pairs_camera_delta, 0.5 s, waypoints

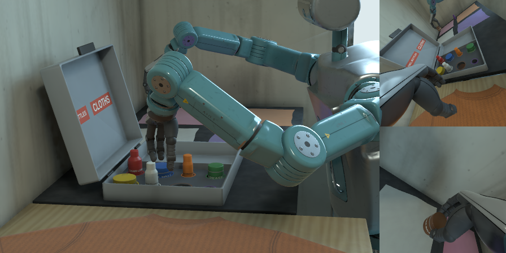R -109 -109 2003, 3 96 26, -91 -8 41, 39, tips 15 13 124, 21 68 125, 4 67 126. L -54 68 1262, 4 97 25, 37 21 -90, 60, tips 15 -9 124, 21 -83 126, 4 -84 126. Base. Camera 540, -3 -97 -25

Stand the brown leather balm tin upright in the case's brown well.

R: position x=+96 y=+22 z=-161 rotation rx=-1.4 ry=-24.0 rz=-6.9 grip=-15 thumb thumb_x=+0 thumb_y=+16 thumb_z=-2 index index_x=+0 index_y=-9 index_z=-2 middle middle_x=+0 middle_y=-6 middle_z=-2 | L: position x=+0 y=+0 z=+0 grip=+1 thumb thumb_x=+0 thumb_y=+0 thumb_z=+0 index index_x=+0 index_y=+0 index_z=+0 middle middle_x=+0 middle_y=+0 middle_z=+0 | base forward=+0 left=+0 turn_left=+0.0
